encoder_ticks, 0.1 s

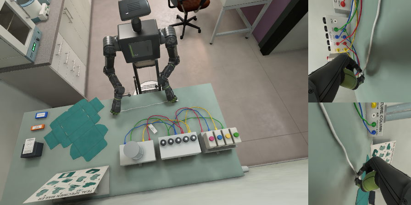R joints -8 22 -14 119 -26 -73 -1, 411 -331 29, 12 -68 -72, 99 16 0, 0, tips 15 37 123, 16 59 124, 6 44 63, -10 41 57, -22 41 51. L joints -9 12 -29 122 -41 -78 -1, 384 223 28, 18 69 -70, -96 26 1, 0, tips 15 -37 123, 17 -59 124, 7 -45 63, -10 -42 57, -22 -41 51. Torso joints 460. Base. Camera 911 41 1175, -42 -1 -91, 14 99 -7
1961,2294,1888,3405,1755,1217,2038,0,15,37,123,16,59,124,6,44,63,-10,41,57,-22,41,51,1945,2190,1722,3433,1587,1163,2033,0,15,-37,123,17,-59,124,7,-45,63,-10,-42,57,-22,-41,51,460,0,0,2048

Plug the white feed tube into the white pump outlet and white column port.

1984,2312,1900,3483,1805,1147,1978,0,16,46,120,18,47,121,6,45,63,-11,41,57,-22,42,51,2009,2184,1729,3479,1640,1100,1950,0,16,-46,120,17,-49,121,7,-45,63,-10,-43,56,-21,-41,51,460,0,0,2048
